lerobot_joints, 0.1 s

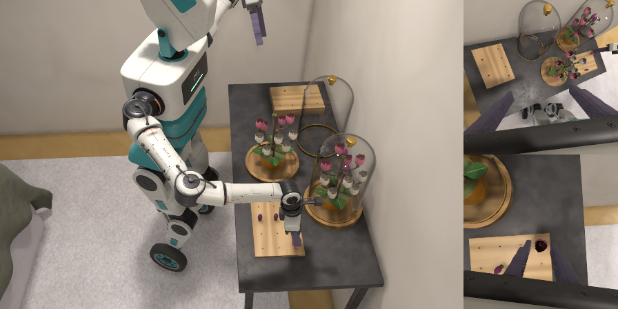R joints 78 36 -90 66 -100 68 -160, 624 -269 88, 20 4 -98, 19 -98 0, 45. L joints 117 91 -59 126 126 -108 63, 281 325 445, 33 -27 -90, 18 -92 34, 128. Torso joints 385. Base. Camera 677 -1008 1336, -24 61 -75, 93 36 -1
{"right_j1.pos": 78.1, "right_j2.pos": 36.5, "right_j3.pos": -89.8, "right_j4.pos": 65.8, "right_j5.pos": -100.1, "right_j6.pos": 68.5, "right_j7.pos": -160.1, "right_grip.pos": 35, "left_j1.pos": 116.6, "left_j2.pos": 90.9, "left_j3.pos": -59.3, "left_j4.pos": 126.1, "left_j5.pos": 126.3, "left_j6.pos": -108.5, "left_j7.pos": 63.2, "left_grip.pos": 100, "t1.pos": 384.9, "forward.pos": 0.0, "left.pos": 0.0, "turn_left.pos": 0.0}

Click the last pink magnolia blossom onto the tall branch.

{"right_j1.pos": 77.5, "right_j2.pos": 36.1, "right_j3.pos": -90.0, "right_j4.pos": 65.2, "right_j5.pos": -100.3, "right_j6.pos": 67.7, "right_j7.pos": -160.2, "right_grip.pos": 35, "left_j1.pos": 116.6, "left_j2.pos": 90.8, "left_j3.pos": -59.3, "left_j4.pos": 126.0, "left_j5.pos": 126.3, "left_j6.pos": -108.5, "left_j7.pos": 63.2, "left_grip.pos": 100, "t1.pos": 384.9, "forward.pos": 0.0, "left.pos": 0.0, "turn_left.pos": 0.0}
